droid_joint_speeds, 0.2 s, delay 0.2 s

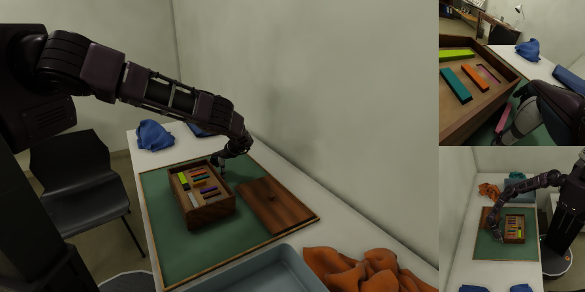R joints 46 53 -85 49 141 -55 -88, 426 -328 38, -22 15 -96, 56 83 0, 56, tips 12 -8 104, 13 85 105, 5 36 62, -8 34 55, -18 33 50. Torso joints 787. Base. Camera -273 -538 573, 84 23 -49, 25 -97 -3

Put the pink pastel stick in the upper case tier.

[-0.09, -0.03, 0.07, -0.05, 0.04, 0.06, -0.11, 0.46, 0.001, 0.010, -0.001, 0.000, 0.000, 0.000, 0.000, 0.000, 0.000, 0.000, 0.000, 0.000, 0.000, 0.000, 0.000, 0.000, 0.000, 0.000, 0.00]
